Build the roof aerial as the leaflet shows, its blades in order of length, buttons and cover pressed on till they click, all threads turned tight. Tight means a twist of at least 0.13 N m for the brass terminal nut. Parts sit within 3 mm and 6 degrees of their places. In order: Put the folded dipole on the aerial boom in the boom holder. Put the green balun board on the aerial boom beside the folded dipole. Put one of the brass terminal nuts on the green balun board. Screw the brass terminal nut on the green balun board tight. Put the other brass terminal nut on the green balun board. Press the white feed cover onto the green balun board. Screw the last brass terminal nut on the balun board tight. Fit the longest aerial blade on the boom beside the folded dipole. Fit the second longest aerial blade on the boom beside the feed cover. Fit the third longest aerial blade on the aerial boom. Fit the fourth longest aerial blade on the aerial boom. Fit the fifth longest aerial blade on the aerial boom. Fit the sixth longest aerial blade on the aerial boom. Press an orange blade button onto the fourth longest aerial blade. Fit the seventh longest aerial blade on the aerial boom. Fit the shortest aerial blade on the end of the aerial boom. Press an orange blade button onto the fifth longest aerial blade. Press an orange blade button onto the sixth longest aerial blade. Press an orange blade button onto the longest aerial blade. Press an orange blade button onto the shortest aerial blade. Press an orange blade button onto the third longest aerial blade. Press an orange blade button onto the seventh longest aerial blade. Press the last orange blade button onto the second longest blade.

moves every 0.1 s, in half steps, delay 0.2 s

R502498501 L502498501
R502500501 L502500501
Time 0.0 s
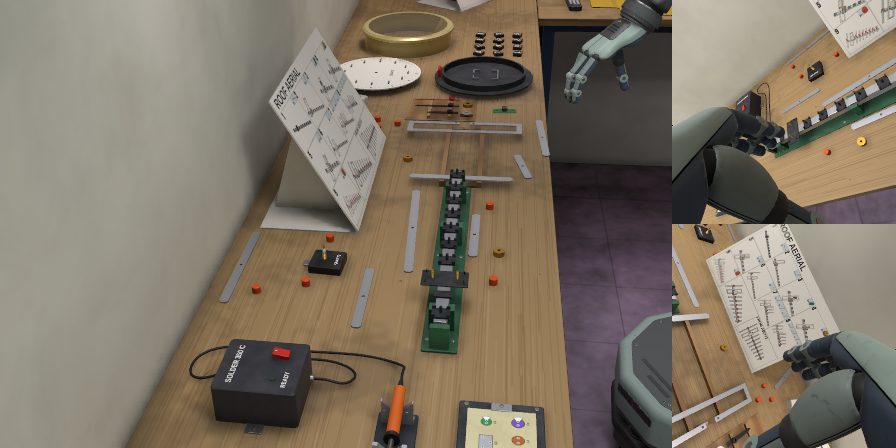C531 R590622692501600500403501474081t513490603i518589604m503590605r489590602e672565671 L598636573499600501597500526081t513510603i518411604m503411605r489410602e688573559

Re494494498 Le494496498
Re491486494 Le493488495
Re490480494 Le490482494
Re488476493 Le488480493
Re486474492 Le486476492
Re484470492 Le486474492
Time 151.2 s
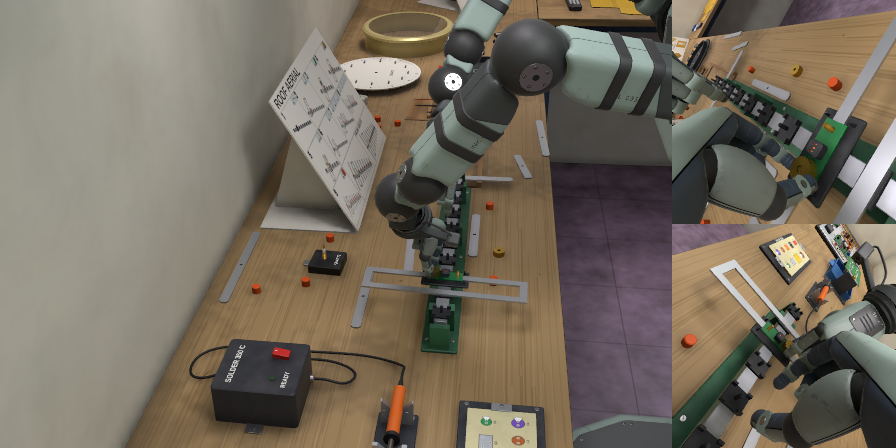C531 R539683564501600500479500402014t512521604i512558605m505537562r491534555e579582616 L527695536499600500454499411005t517473604i513449605m505462552r491464547e554593495

L507502498500498500500t497477490i505525488
L506502500500494500500t498492497i502509497
L506502500500492500500t500501500i500499500
L507500498500486500500
L504500500500462500500t501500500
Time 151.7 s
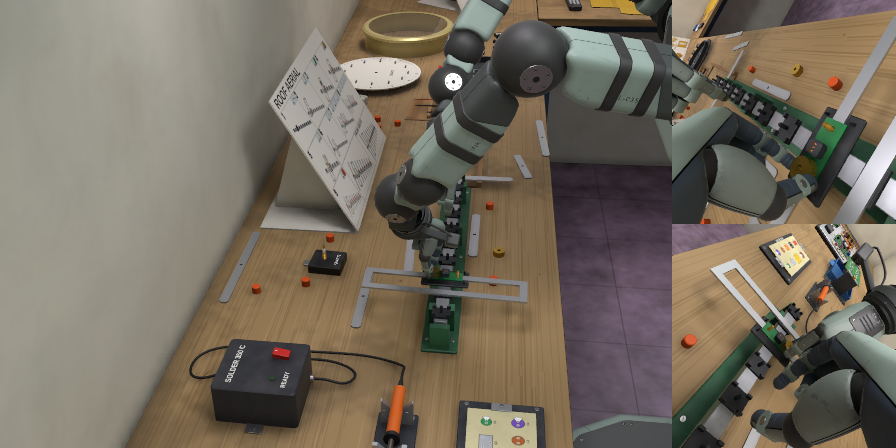C531 R539683564501600500479500402014t512521604i512558605m505537562r491534555e579582616 L527695536499600500455500411005t517473603i513448605m505462552r491464547e554593494

L502498501500438500500t501500500i500500499
L502498501500422500500t501502500i500498500
L502498501500418500500
L502496501500446500500i500498500
hold
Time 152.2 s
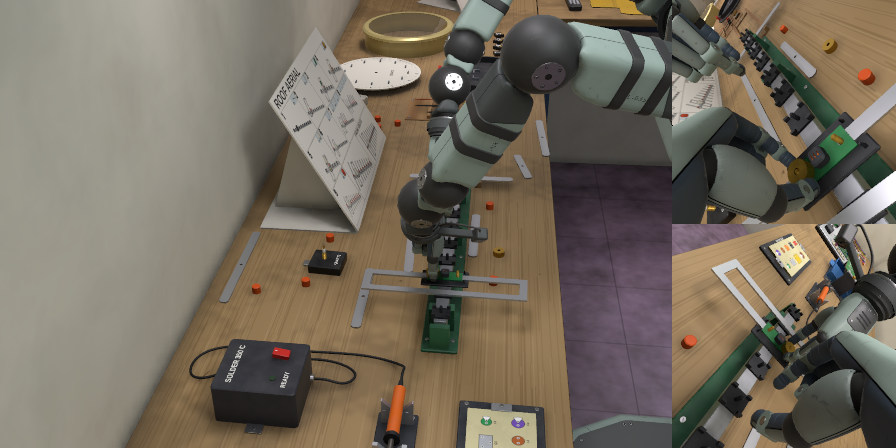C531 R539683564501600500479500402014t512521604i512558605m505537562r491534555e579582616 L527696536500600500496500400010t517476604i513445605m505462553r491464547e556590488

hold
L500500500t499501500m500501502r500501502
hold
Lt498501500i500501500
Lt499500500m500500501
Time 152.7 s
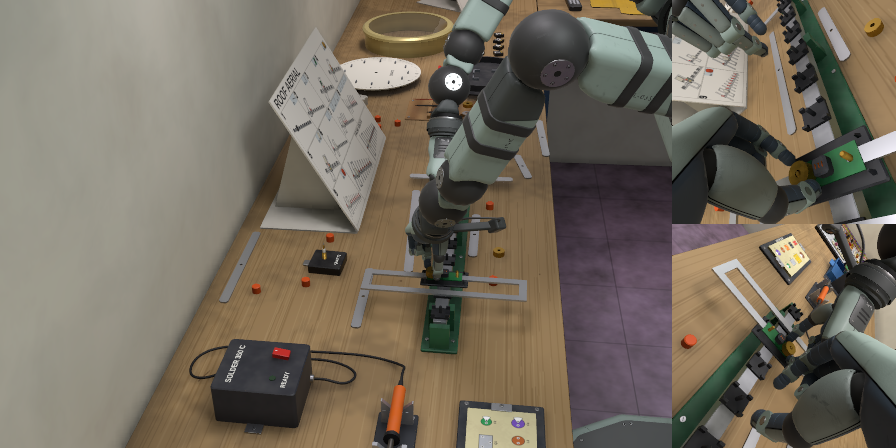C531 R539683564501600500479500402014t512521604i512558605m505537562r491534555e579582616 L527695536500600500520500402012t517478604i513444605m505463553r491464547e557588486

hold
hold
Lt497499501i500501501m500500508r501502507
L504500500t497497501i500502501
Li500503500
Lt498495500i500505500
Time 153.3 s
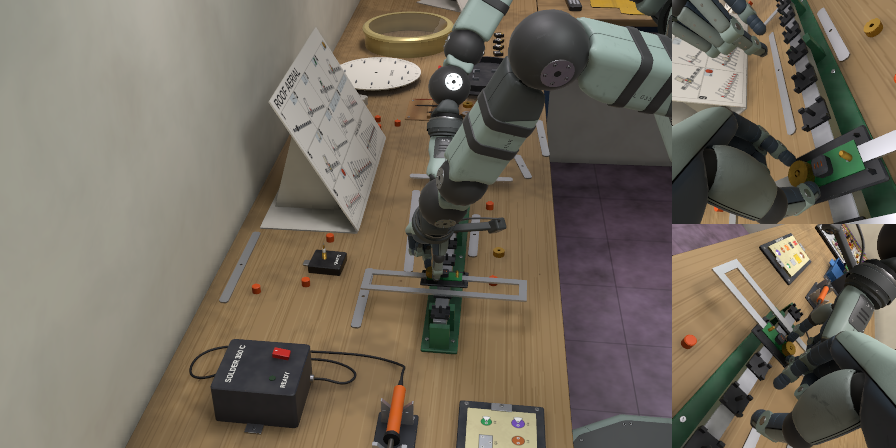C531 R539683564501600500479500402014t512521604i512558605m505537562r491534555e579582616 L527695536500600500520500402012t515478604i513444605m505464556r491465550e557588486

L500500500t500495499i501505499
Lt501484495i502516495m500500498r500499498
Lt503473488i505527487m500500497r500500497
Lt504466482i506534481
L502500501499498502500t505467483i507534481m500500497r500500498
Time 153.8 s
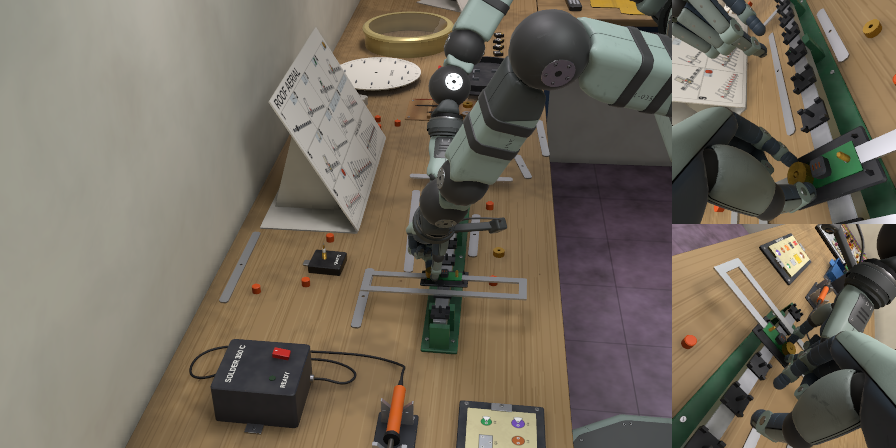C531 R539683564501600500479500402014t512521604i512558605m505537562r491534555e579582616 L527695536500600500520500402009t513476605i513445606m505463562r492467555e557588486

Lt506466483i507536480r500500498
Lm500500497r500500498
Lr500500498
Lm500500497r500500498
hold
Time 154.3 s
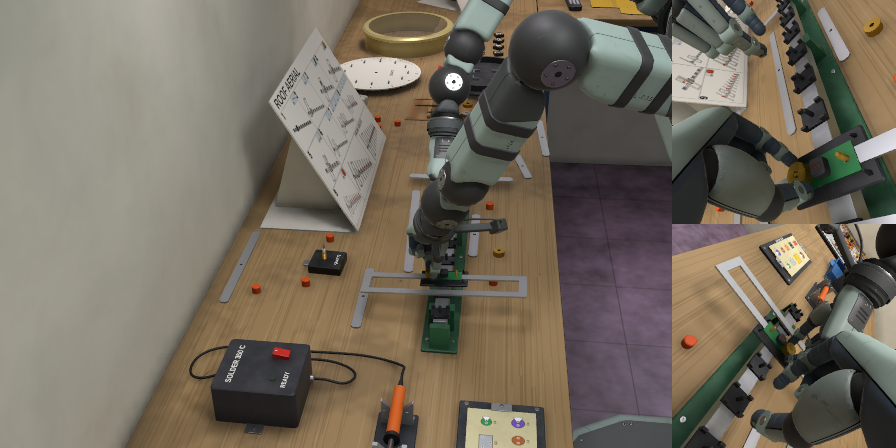C531 R539683564501600500479500402014t512521604i512558605m505537562r491534555e579582616 L527695536499600500520501402007t511474604i513446606m505463558r492466551e557588486

Lm500500498r500499498
hold
Lt507466483i507535480m500499498
hold
Lr500499499
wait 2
L503498499500512500500
L504498500500524500500
L504500501498530499500e495510507
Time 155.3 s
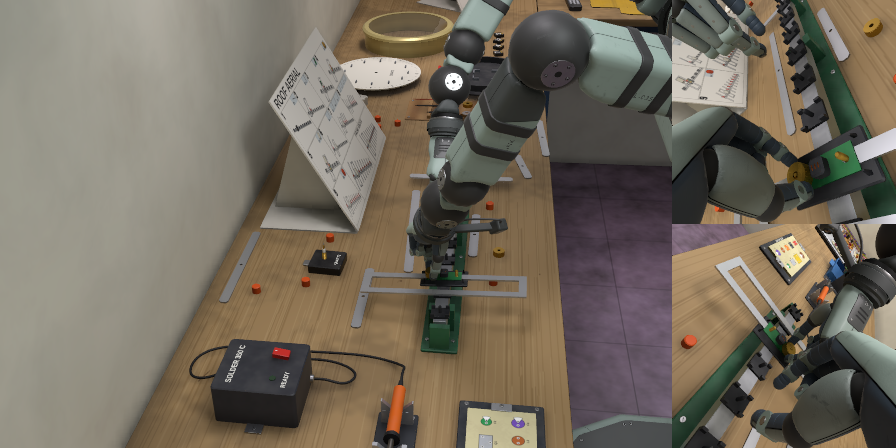C531 R539683564501600500479500402014t512521604i512558605m505537562r491534555e579582616 L527695536499600500519501402008t512474604i513446606m506462553r492464547e557588486

L501498503498530499500t506466482r499499500
L502498501500530500500
L502500501500532500500
L504500501500530500500
L504498501500530500500
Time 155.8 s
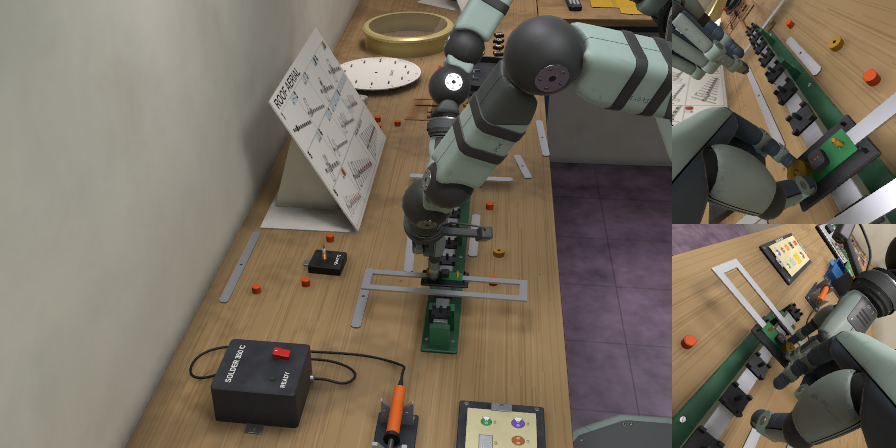C531 R539683564501600500479500402014t512521604i512558605m505537562r491534555e579582616 L527695536499600500491500400005t516473604i513448605m506462553r491464547e556590487

L504498501500532500500t500466483
L506500502500530500500
L506500500500530500500t497467483i507533481
L506498500500528500500
L506498500498518499500
